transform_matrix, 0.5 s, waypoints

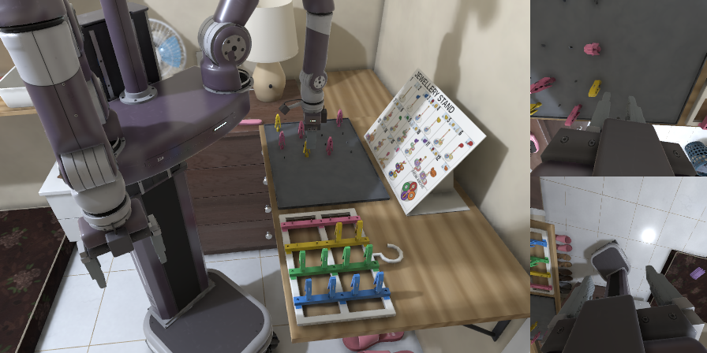R 280 -270 271, 1 0 -100, -34 -94 0, 94. L 150 438 103, 1 0 -100, 64 -76 0, 30. Base. Camera 743 -407 802, -53 56 -63, 74 67 -3
right matrix: 0.941 -0.339 0.006 0.280 -0.339 -0.941 0.001 -0.270 0.005 -0.003 -1.000 0.271; gripper: 0.094
left matrix: 0.765 0.644 0.005 0.150 0.644 -0.765 0.005 0.438 0.007 0.000 -1.000 0.103; gripper: 0.030
base: 0.000 0.000 0.000

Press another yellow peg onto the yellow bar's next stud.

right matrix: 0.941 -0.339 0.006 0.280 -0.339 -0.941 0.000 -0.269 0.006 -0.002 -1.000 0.272
left matrix: 0.681 0.733 -0.001 0.110 0.733 -0.681 0.009 0.474 0.006 -0.007 -1.000 0.102
